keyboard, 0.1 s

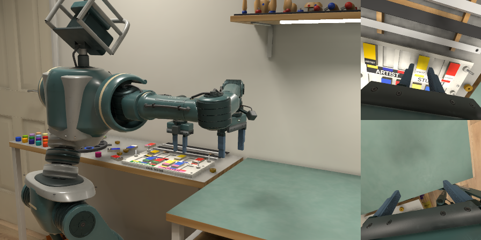R 176 352 1258, 1 100 0, -63 0 -77, 110. L 2 457 1645, 0 100 0, 86 0 -51, 35. Base. Camera 514, 0 19 98, 100 -1 0

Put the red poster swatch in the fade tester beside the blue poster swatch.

L> a12 r7 w19 e1 z5
